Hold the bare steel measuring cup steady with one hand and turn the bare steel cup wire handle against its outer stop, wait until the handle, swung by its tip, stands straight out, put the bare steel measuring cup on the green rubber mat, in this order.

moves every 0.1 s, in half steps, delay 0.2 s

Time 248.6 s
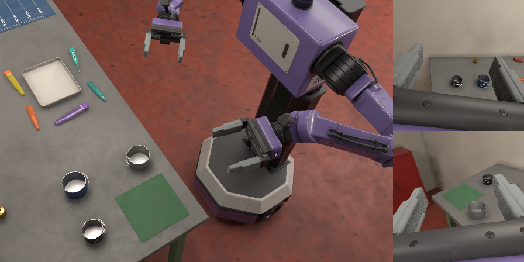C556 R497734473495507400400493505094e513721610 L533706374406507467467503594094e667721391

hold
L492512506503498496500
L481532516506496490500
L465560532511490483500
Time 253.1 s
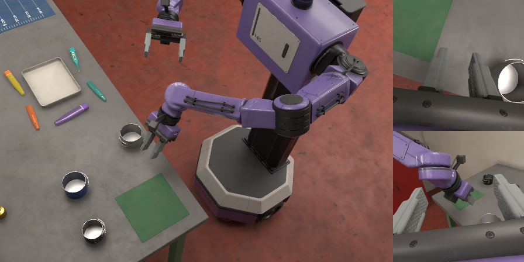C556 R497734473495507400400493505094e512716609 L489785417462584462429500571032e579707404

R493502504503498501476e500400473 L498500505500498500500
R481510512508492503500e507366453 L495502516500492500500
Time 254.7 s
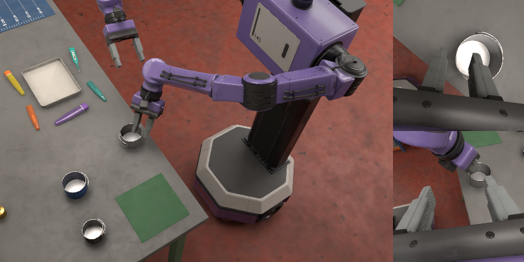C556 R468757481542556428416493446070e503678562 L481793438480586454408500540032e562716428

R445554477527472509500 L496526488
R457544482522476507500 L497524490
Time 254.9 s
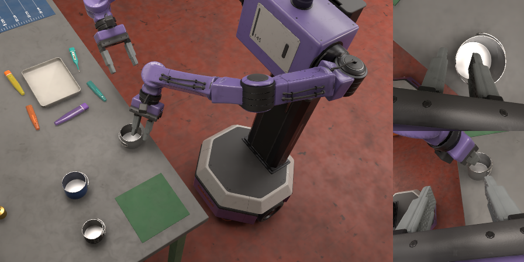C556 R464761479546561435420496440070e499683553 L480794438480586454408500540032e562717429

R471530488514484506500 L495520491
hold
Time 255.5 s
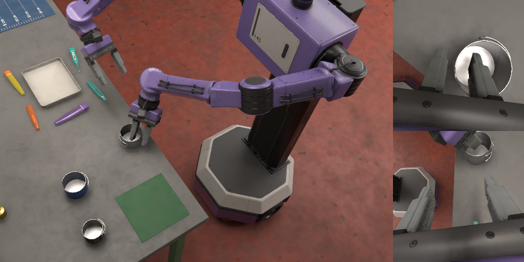C556 R458767476550569447428500431070e496691543 L480798436480586454408500540032e562720429

L502500499500500500468
hold
hold
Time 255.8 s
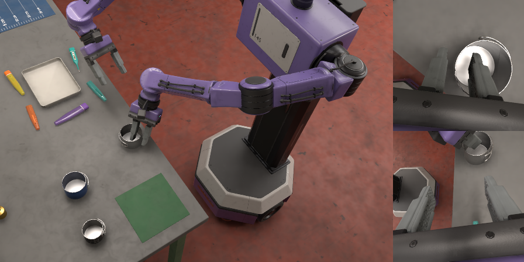C556 R458767476550569447428500431070e496691543 L479798436480586454408500540032e562720429

hold
hold
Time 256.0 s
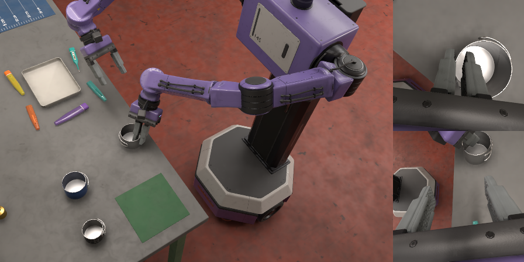C556 R458767476550569447428500431070e496691543 L480798436480586454408500540010e562720429

hold
R504502491 L501478497
R509506482 L502458495500502500500
R514510470 L502454490500512500500
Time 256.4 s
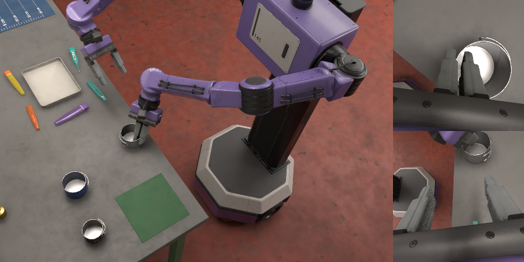C556 R458767476550569447427500431070e496691543 L480798436480586454408500540010e562720429

R517512462 L502464486500522500500
R521514453 L502480481500534500500
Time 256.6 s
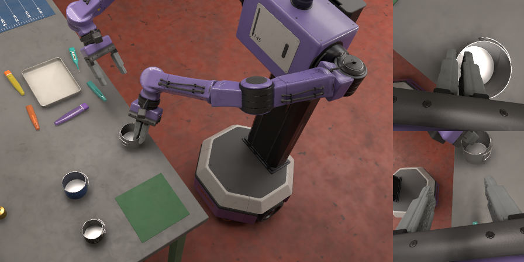C556 R459768475550569447427500431070e496691542 L480795436480586454409500540010e562717427

R523518445 L501488479500544500500
R526520442 L501494477500548500500
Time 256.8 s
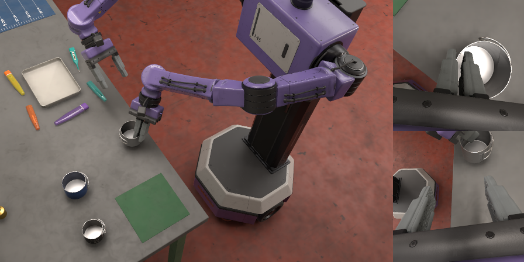C556 R460769472550569447428500431070e496692540 L480792435477586455411500546010e564715424

R528522441 L502496474500550500500
R527520439 L502498474500550500500
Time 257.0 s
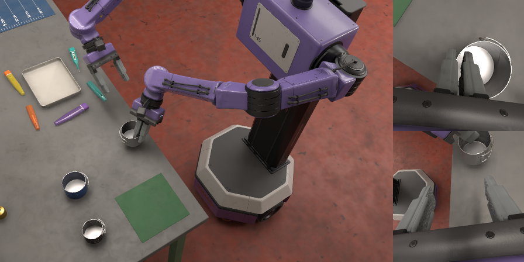C556 R462770468550569447428500431070e496693537 L480791433472586458418500557010e566714419

R527520439500500500500 L502498474500550500500
R527520439 L501498477502550499500
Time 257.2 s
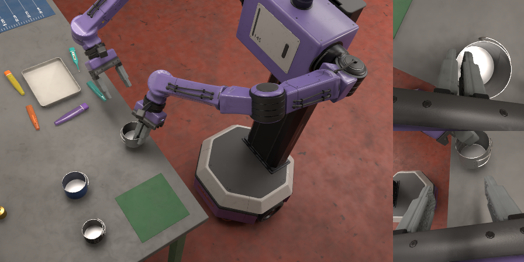C556 R464772463550569447428500431070e496694534 L480791431466586462426501567010e569713415

R527520439 L501500477503552501500
R529520438 L501500477503552501500
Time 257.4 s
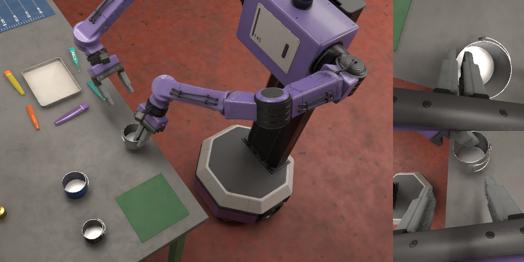C556 R466773458550569448428500431070e497695531 L480791429462586467436501577010e572713411

R527520439 L501500475501552502500
R527520439 L501498475500550500500
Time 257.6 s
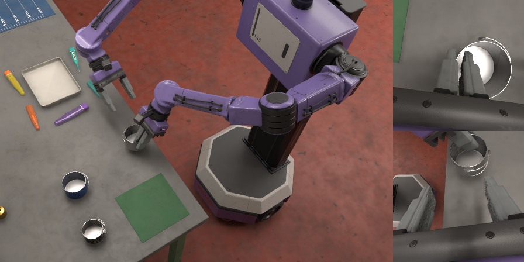C556 R469775452550569448428500431070e497697528 L480791427457587475451500587010e575713407

R526520442 L501498477500550500500
R523518445 L501500479500550500500
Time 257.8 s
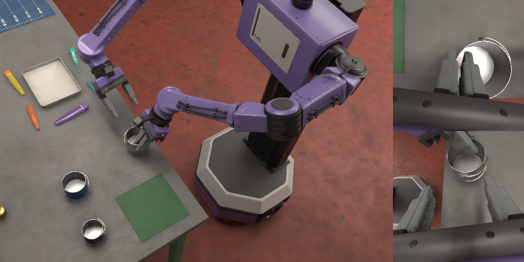C556 R470777449550569448428500431070e498699525 L480791425454587480460500592010e578714403

R521518453 L502500481501550502500
R517516460 L502500483501550502500
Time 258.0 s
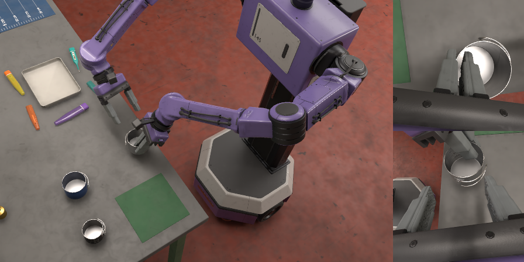C556 R472778444550569448428500431070e499701523 L480791423452587486473500596010e580715401

R517516467 L502498483501550502500
R515516472 L502498483500552500500
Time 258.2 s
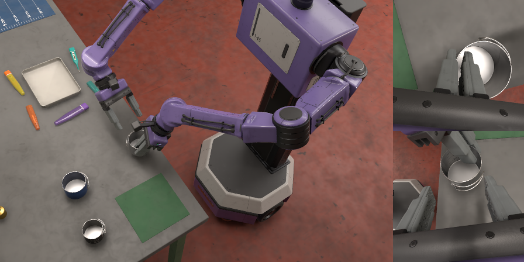C556 R474780439550569448428500431070e500702520 L481791422450587495490500599010e583716399

R514518475 L501498484500552500500
R513520477 L502498486500552500500
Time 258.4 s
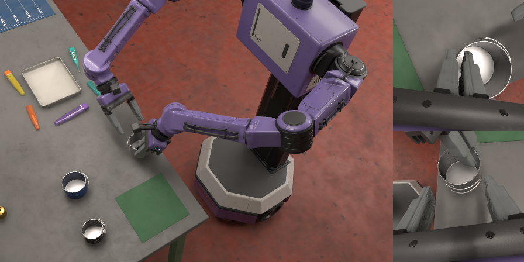C556 R475781438550569448428500431070e500704519 L481791420450587500500500600010e585717397

R512524480 L502498486501550502500
R512528485 L503500485501550502500
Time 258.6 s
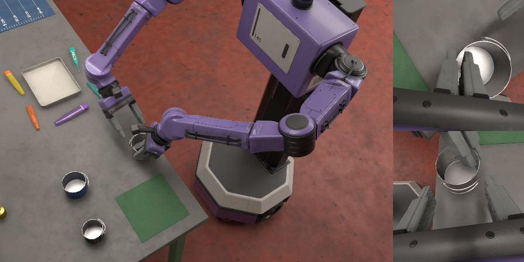C556 R476782436550569448428500431070e500705517 L481791419451587507514500599010e586719396

R513528486 L504500487501548502500
R511524490 L503500489500542500500
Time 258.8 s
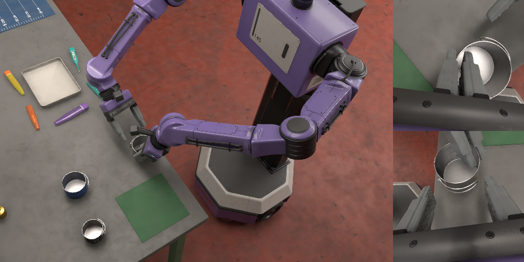C556 R477784434550569448428500431070e501707516 L481791418452587514527500596010e587721395

R510520493 L503498492500532500500
R504512495 L502498495500520500500
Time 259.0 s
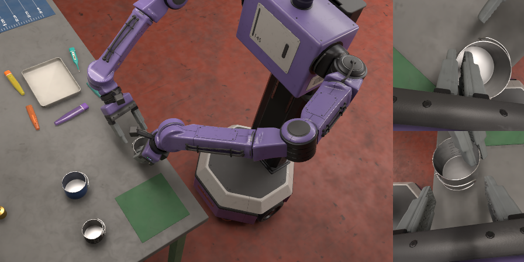C556 R479787433550569448428500431070e501708516 L481791417454587521542500591010e587722395

L501498497
hold
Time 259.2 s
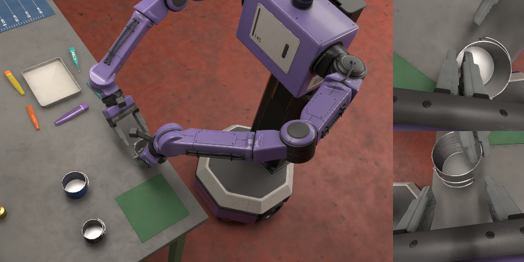C556 R479788432550569448428500431070e501709515 L481791416456587523547500588010e587723395

hold
hold
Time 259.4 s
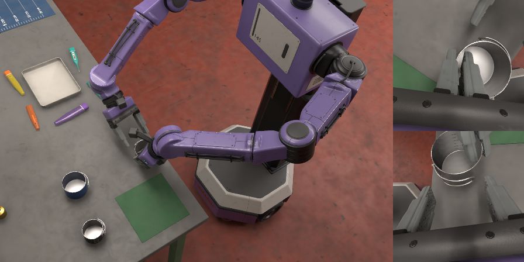C556 R479789432550569447428500431070e501709515 L482791416456587525550500587010e587723395

hold
R509512495500498500500
R517524494500496500500
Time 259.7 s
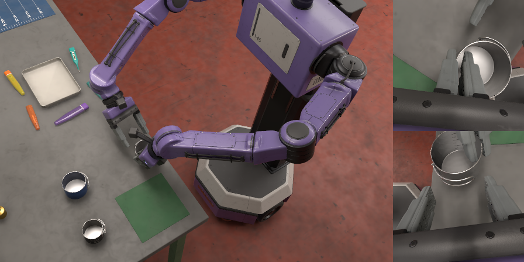C556 R479789432550569447428500431070e501709515 L482791416456587525550500587010e587723395

R520526492
R521518493
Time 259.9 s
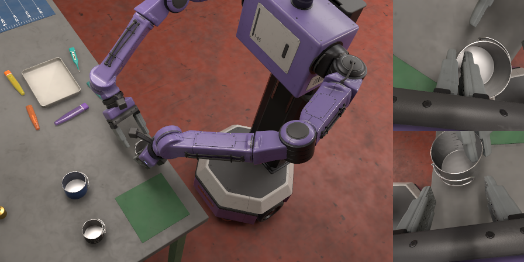C556 R480791432551569448428500430070e501710514 L482791416456587525550500587010e587723395

R517510502
R513504511
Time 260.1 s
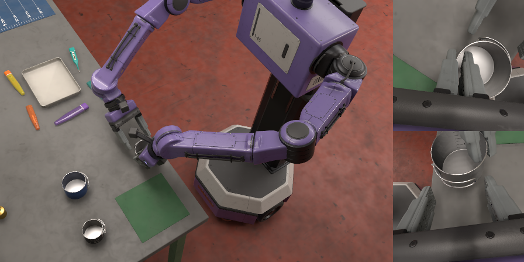C556 R482792431551569448429500430070e502711514 L481791416456587525550500587010e587723395

R505500518500504500500e499476507
R502500521500508500500
